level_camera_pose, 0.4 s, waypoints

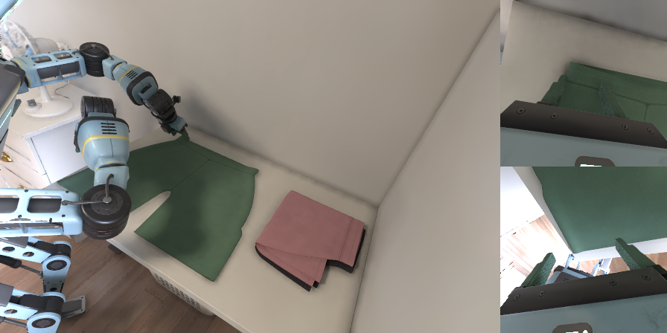R -442 570 682, -34 94 6, 72 30 -63, 110. L -217 623 973, 24 88 41, 87 0 -50, 60. Base. Camera 1509, 8 61 79, 99 -13 0
R390642421466594506572530437110 L446656493524588541587500450060 B500500500

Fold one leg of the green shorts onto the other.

R376647426495600492586501450110
